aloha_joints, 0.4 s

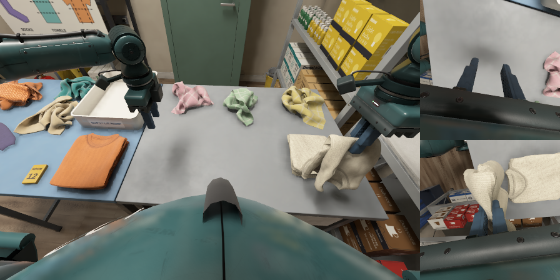R joints 85 71 -74 119 100 -105 -41, 351 -307 1046, -14 0 -99, 99 1 -14, 9. L joints 97 44 -100 101 94 -84 -34, 468 194 991, 0 0 -100, 100 -1 0, 40. Torso joints 429. Base. Head 3 51. Camera 105 4 1351, 63 3 -78, 5 -100 0
[1.687, 0.770, -1.741, 1.761, 1.637, -1.471, -0.598, 0.36, 1.480, 1.235, -1.299, 2.081, 1.749, -1.840, -0.709, 0.08, 0.429, 0.000, 0.000, 0.000, 0.052, 0.892]

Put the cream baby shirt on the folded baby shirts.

[1.689, 0.778, -1.740, 1.771, 1.636, -1.471, -0.595, 0.36, 1.483, 1.237, -1.297, 2.091, 1.752, -1.841, -0.702, 0.04, 0.429, 0.043, -0.033, 0.000, 0.052, 0.892]
